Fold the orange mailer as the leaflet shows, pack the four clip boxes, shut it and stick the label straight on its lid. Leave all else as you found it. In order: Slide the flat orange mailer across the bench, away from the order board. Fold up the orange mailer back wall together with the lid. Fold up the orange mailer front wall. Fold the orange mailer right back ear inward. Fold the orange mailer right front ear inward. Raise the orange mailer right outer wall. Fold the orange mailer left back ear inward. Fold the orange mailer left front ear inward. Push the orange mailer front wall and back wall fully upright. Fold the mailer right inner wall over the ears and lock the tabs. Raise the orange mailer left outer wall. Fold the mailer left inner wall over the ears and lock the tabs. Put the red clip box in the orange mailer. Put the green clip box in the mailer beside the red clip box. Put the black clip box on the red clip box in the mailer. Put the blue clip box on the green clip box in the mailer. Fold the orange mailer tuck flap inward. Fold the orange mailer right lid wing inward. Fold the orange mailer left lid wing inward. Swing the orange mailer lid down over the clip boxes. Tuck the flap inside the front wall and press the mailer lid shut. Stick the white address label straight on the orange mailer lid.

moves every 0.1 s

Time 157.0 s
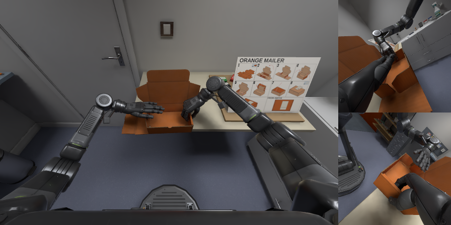C549 R528632353498600500404498474009t517535624i523561625m507557624r490544555l478542550e591591298 L470629347544590497411543487030t555396574i527356597m504346602r482358601l460377585e403611277

R500493499t500495500i500505500m500505500r500500501 L456475490504494514500
R500485499t499489500i500510500m500510501r500497503l500499501 L456482485502491513500
R500479499t499485500i500514500m500515501r500498504l500499504 L458488479500488511500
R501473499t499482500i500517500m500518501r500498507l501498507 L461495474498485510500
R501469499t499483500i500516500m500518500r500499506e504486506 L465498472497484509500
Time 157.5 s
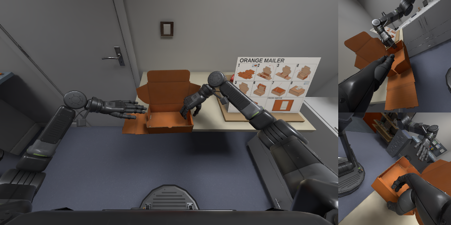C549 R528624352498600499404498474042t516519625i523577625m507575625r490541559l478540554e592588299 L445620339521598506407521470030t555396574i527356597m504346602r483358601l460377585e385602264

R499467499500502500500i500509500r500499503l501500502e504485506 L466500471497484508500
R497469498500505500500r500500502l500500502 L467500472497484508500
R493478496500510501500r500500502 L478500481498489505500
R490489495500515502500 L492500492
R488497494499518503500r500500502l501500501
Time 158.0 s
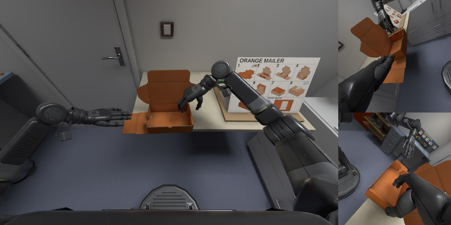C549 R526612352498600500401498484064t515507625i523586625m507587625r490540564l478540558e595584300 L432621328509599506415511449030t555396574i527356597m504346602r483358601l460377585e375595248

R488500494499518503500l501499501
R487503494500519502500
R486506494500519501500
R485515495500515500500
R484527496500511499500
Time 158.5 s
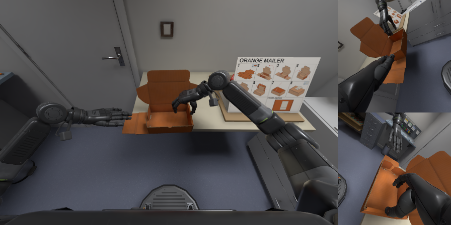C549 R517615349495600501402495520064t515507625i523586625m507587625r490540566l479539560e597589296 L432621328509599505414511449030t555396574i527356597m504346602r483358601l460377585e375595248

R484535497500508498500
R486537498499506497500
R489534499499504497500
R492530500500503498500
R495524499500502499500
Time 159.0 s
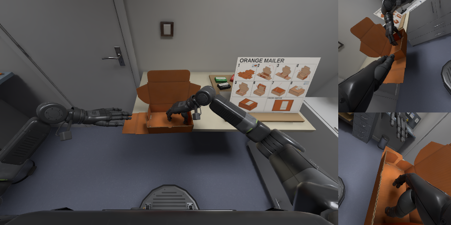C549 R510633349499600500405500530064t515507625i523586625m507587625r490540566l479539560e592597294 L432621328509599505414511449030t555396574i527356597m504346602r483358601l460377585e375595248

R499518499
R501511499
hold
Rm499500501
R502507499i501501500
Rt500502500
